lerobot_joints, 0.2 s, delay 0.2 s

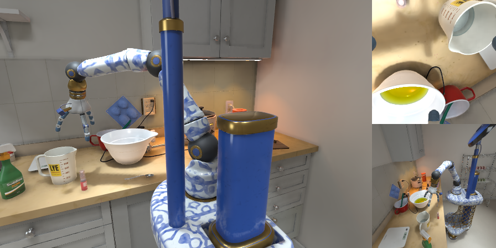R joints -33 25 29 78 -23 68 42, 416 418 257, 25 10 -96, 89 37 27, 142, tips 0 -82 146, 71 41 147, -71 41 146. Torso joints 581. Base. Camera -541 321 497, 89 -38 -25, -39 -92 -1
{"j1.pos": -33.5, "j2.pos": 25.3, "j3.pos": 28.7, "j4.pos": 78.0, "j5.pos": -22.8, "j6.pos": 68.1, "j7.pos": 42.3, "grip.pos": 100, "thumb_x.pos": 0.0, "thumb_y.pos": -81.7, "thumb_z.pos": 146.4, "index_x.pos": 71.0, "index_y.pos": 40.9, "index_z.pos": 146.5, "middle_x.pos": -70.9, "middle_y.pos": 40.9, "middle_z.pos": 146.4, "t1.pos": 580.7, "forward.pos": 0.0, "left.pos": 0.0, "turn_left.pos": 0.0}

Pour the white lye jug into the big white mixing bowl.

{"j1.pos": -33.4, "j2.pos": 25.4, "j3.pos": 28.7, "j4.pos": 77.9, "j5.pos": -22.8, "j6.pos": 68.1, "j7.pos": 42.2, "grip.pos": 100, "thumb_x.pos": 0.0, "thumb_y.pos": -81.7, "thumb_z.pos": 146.3, "index_x.pos": 71.1, "index_y.pos": 40.5, "index_z.pos": 146.4, "middle_x.pos": -71.2, "middle_y.pos": 40.5, "middle_z.pos": 146.2, "t1.pos": 580.7, "forward.pos": 0.9, "left.pos": 24.6, "turn_left.pos": 0.0}
